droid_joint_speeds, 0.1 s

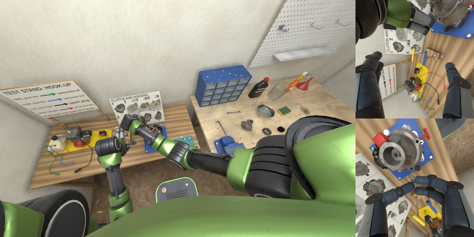R joints -46 30 63 -36 -83 -106, 531 157 1037, -4 2 -100, -89 46 4, 0, tips 0 -9 130, 12 9 132, -12 6 130. L joints 4 -18 136 0 -108 0, 447 248 1147, 76 5 -64, -64 -5 -76, 126, tips 0 75 145, 12 -74 147, -12 -74 147. Torso joints 842. Base. Head -12 58. Camera 100 -13 1834, 52 -11 -85, -21 -98 0

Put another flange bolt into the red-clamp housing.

[0.01, 0.00, -0.01, 0.00, 0.02, 0.00, 1.00, 0.000, 0.000, 0.000, 0.000, 0.000, 0.000, 0.000, 0.000, 0.000, -0.01, -0.01, 0.01, 0.00, 0.00, 0.01, 0.00, 0.000, 0.000, 0.000, 0.000, 0.000, 0.000, 0.000, 0.000, 0.000, 0.000, 0.000, 0.000, 0.00, 0.00, 0.00]
